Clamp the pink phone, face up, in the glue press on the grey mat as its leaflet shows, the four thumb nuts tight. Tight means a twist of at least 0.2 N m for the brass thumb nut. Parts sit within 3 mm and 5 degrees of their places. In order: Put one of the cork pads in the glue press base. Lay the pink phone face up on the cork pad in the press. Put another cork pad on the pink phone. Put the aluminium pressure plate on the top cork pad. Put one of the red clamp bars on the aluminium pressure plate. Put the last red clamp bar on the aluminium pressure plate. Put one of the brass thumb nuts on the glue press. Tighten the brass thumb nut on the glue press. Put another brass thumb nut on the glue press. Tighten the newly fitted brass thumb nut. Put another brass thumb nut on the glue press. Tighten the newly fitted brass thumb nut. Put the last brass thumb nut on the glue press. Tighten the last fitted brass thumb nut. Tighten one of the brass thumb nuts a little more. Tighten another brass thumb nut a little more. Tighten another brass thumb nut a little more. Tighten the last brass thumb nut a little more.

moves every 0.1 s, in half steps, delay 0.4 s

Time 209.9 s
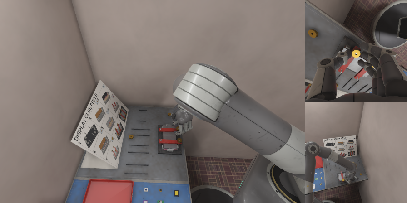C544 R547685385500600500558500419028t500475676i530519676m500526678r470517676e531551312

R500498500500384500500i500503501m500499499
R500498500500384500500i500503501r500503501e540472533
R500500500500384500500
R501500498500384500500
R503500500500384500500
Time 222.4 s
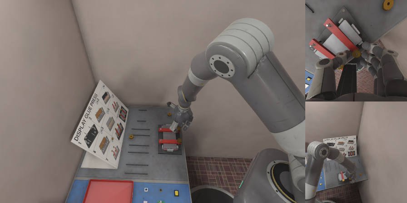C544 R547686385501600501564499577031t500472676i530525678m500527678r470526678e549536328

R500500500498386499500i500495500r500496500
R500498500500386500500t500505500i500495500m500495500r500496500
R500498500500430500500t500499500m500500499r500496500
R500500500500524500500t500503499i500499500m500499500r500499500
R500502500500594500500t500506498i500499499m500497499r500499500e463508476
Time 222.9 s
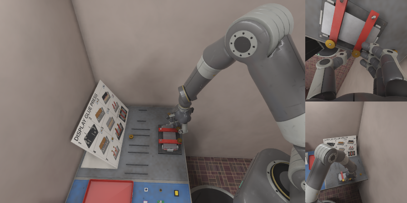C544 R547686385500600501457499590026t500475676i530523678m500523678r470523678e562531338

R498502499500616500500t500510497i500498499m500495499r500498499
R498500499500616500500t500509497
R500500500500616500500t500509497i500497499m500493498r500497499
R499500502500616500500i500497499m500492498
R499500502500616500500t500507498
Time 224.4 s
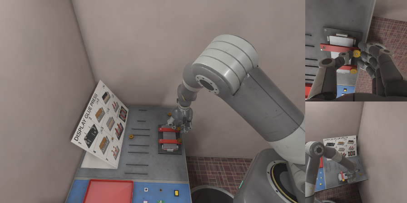C544 R547685385500600500600500494019t500480675i530514677m500522679r470516677e539543319

R500502497500596500500
R500502497500554500500
hold
hold
R500478507498488499500m500496499
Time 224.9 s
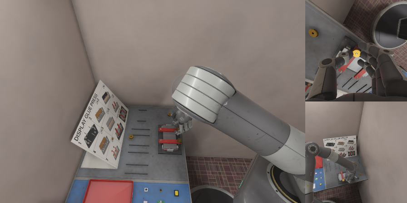C544 R547685385500600500541500409020t500479675i530514677m500522679r470516677e529555310

R497456518498472499500t500502500m500498500
R492462537500440500500t500497500i500504500m500504500r500502500
R488480554500410500500t500488500i500513500m500513500r500511500
R485490565498396499500m500509500
R486494567500394500500
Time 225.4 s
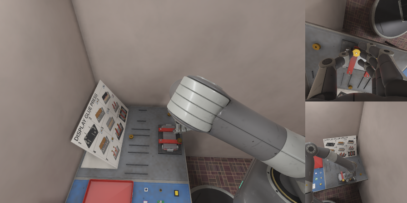C544 R546683386500600500521500402016t500480676i530515677m500519678r470517678e528556308

R486494565500394500500t500496500
R486494565500394500500
R484494566502394501500
R484496566500394503500
R487504563499396502500
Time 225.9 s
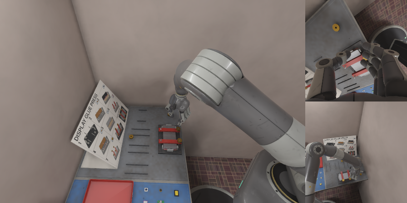C544 R543677400501600500586499448034t500471676i530527677m500528678r470527678e536548322

R488518559502404501500
R491544538502436501500
R495562519502470501500
R498558506502488501500
R500538500
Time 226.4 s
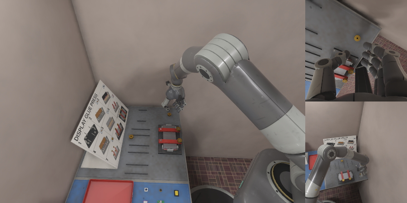C544 R539677418501600500589499546035t500470676i530528677m500528678r470528678e547548340

R500518497
hold
hold
hold
R501512498499502502500e494512501
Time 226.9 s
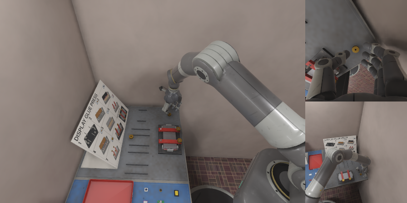C544 R538689424500600500569499573035t500470676i530528677m500528678r470528678e549557349

R503526500499504502500e494520505
R500530500e495520509
R500524500
R501516498
R500510500
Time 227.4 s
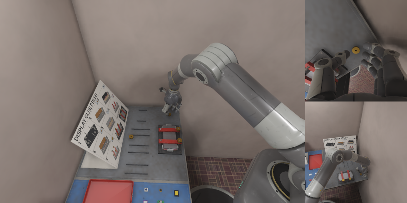C544 R538692424500600500570500572035t500470676i530528677m500528678r470528678e548558349

R500506500
hold
hold
Rt500504500i500497500m500497500r500497500
Rt500510500i500490500m500490500r500490500
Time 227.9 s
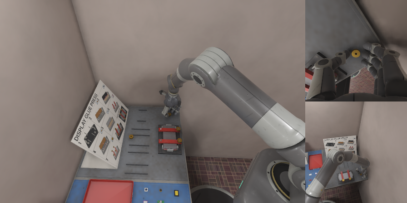C544 R538697424500600500570500571035t500470676i530528677m500528678r470528678e548562351

Rt500503499i500500501m500499500r500499500
Rt500502500i500499500m500499500r500499500
Ri500496500m500500501r500496500
Rt500499500i500495500m500501500r500496500
Rr500496500
Rt500501500i500501500m500498500r500501500
Rt500505499i500500499m500496500r500499500
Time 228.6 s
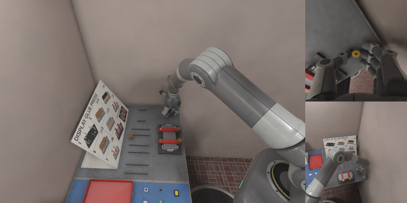C544 R538697424500600500570500571027t500475675i530524678m500525678r470524678e548562351

Rt500503500i500498500m500497500r500498500
Rt500499500i500501500r500501500
Rt500501500i500499500m500498499r500499500
Rt500504499i500499500m500497499
Rt500507498i500497499m500496499r500497499
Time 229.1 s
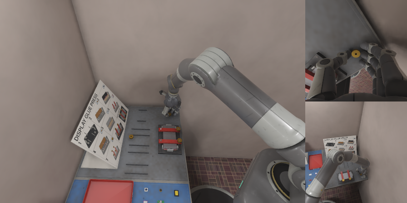C544 R538697424500600500570500571025t500475675i530521678m500523678r470520678e548562351

hold
Rt500507498i500497499m500495499r500497499
hold
Rm500494498
Rm500493498
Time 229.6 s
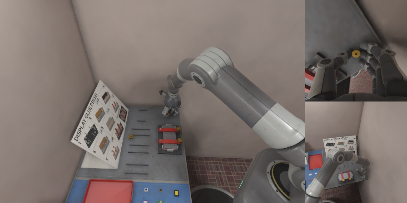C544 R538697424500600500570500571023t500476675i530519677m500522678r470519678e548562351

Ri500499500r500499500
hold
R502496501m500492498
R502474501
R498446499500496500500
R494420488500478500500
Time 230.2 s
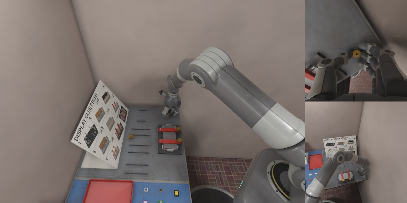C544 R538697424500600500570500571022t500478675i530516677m500523679r470516677e548562351

R492414474498456499500
R489440461498430499500
R485476453498408499500
R483496449498400499500
R483498449500400500500
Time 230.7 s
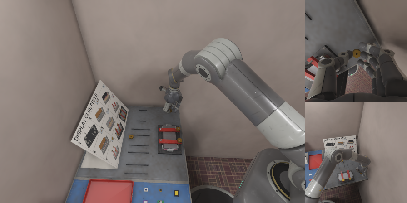C544 R537684422499600501561500579022t500478675i530516677m500523679r470515677e549554348

R485496448500400500500
R485496448498400499500
R483496449498402499500
R483496449500402500500
R485498448500400500500
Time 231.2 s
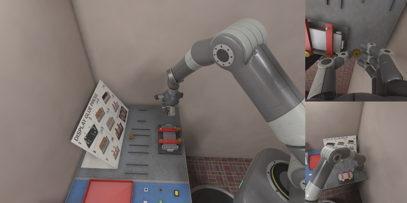C544 R533678409500600500477499597022t500478675i530516677m500523679r470515677e557540344

R485498448498400499500
R483496449498400499500
R483496449498402499500
R485498448500402500500
R483498449499402502500
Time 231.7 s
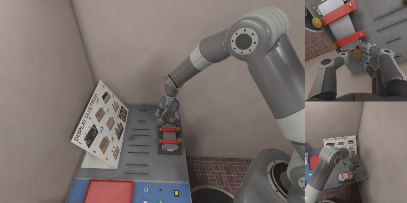C544 R529678395500600501407500537022t500478675i530516677m500523679r470515677e564533342

R483496449497402500500e514490498
R485496451498402499500
R485496448500402500500
R487498452500408500500
R489504459500422500500
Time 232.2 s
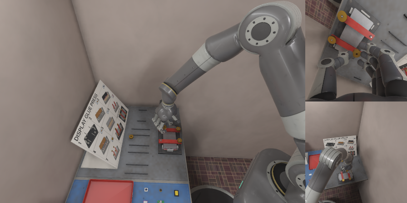C544 R524677381500600500417500445022t500478675i530516677m500523679r470515677e570529342

R489510469500436500500
R493518480498460499500
R497524490498482499500
R500516497499494502500
hold
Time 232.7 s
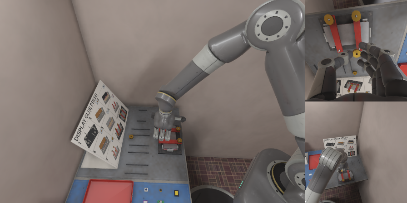C544 R521677368500600501487501401022t500478675i530516677m500523679r470515677e572527342

hold
hold
R499506502t500504499m500491497r500499500
R498510503503500500500
R498510503
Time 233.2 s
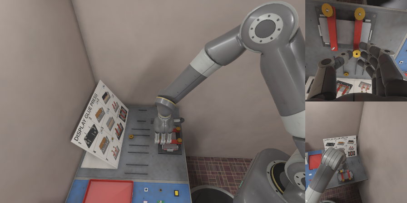C544 R520681366500600500501500400022t500478675i530516677m500523679r470515677e571530344

R499508502500500500500
R500506500
hold
hold
hold
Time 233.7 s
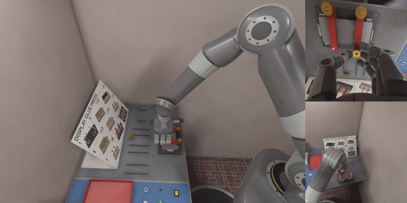C544 R520683366500600501501501400022t500478675i530516677m500523678r470515677e570531344

R501506498500550500500t500507498i500498500m500491497r500499500
R501512498500600500500
R500508497500614500500
R501502498500616500500t500507498m500490497r500499500
R501500498500616500500
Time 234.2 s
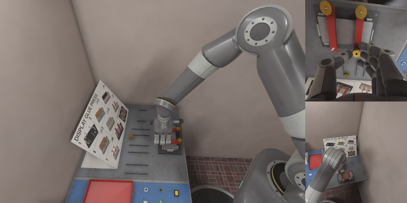C544 R520683366500600500496500400022t500478675i530515677m500523678r470515677e569531345

R500500497500616500500t500508498
R500500497500616500500e468500460
R501500498500616500500
R500500497500616500500
R498500499500616500500
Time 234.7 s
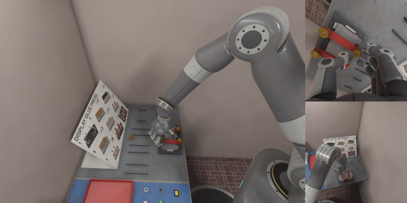C544 R520685366500600500409500459021t500478676i530514677m500522678r470513677e561531337

R500500500500616500500
R500502500500616500500t500507498m500491498
R500502500500616500500t500506498r500501500
R500500500500614500500
R500500500500616500500i500501500
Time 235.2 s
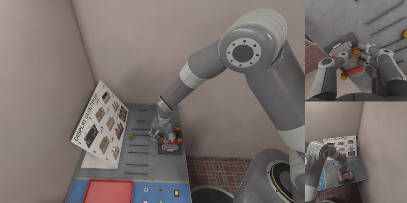C544 R520685366500600500424500565021t500478676i530514677m500522678r470513677e553531327

R500502500500616500500t500505498m500492497e462520451
R500502500501616498500
R500502500501616498500
R502502501500616500500t500507497i500499500m500491497
R502500501500616500500t500508497r500499500
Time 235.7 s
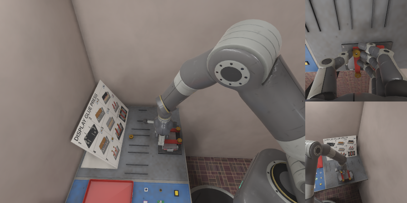C544 R520685366499600499525501597021t500478676i530514677m500522679r470514677e545534317

R502500501501616498500t500509497
R502502501501614498500
R503502500500612500500
R503502500500612500500t500507498m500493498
R503502500501612498500t500503499m500497499
